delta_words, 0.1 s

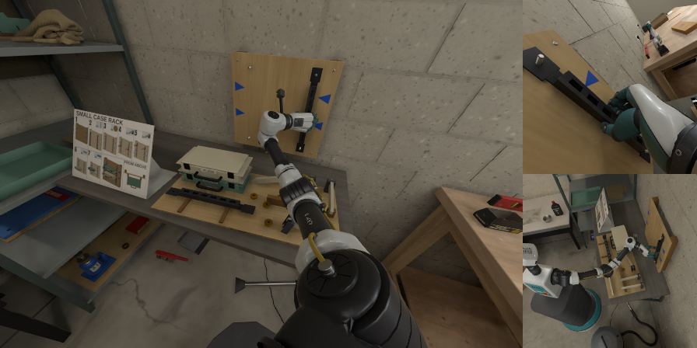R 218 264 773, 37 17 91, 93 -5 -37, 23, tips 15 30 124, 20 67 125, 4 67 125, -13 67 122, -27 65 109. Base. Head -51 36. Camera 557, 3 62 78, 100 -6 0

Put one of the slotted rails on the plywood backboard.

R up 1 tipaway 0 open 2t500498500i500502500m500502500r500502500l500502500 B500500500 E500500
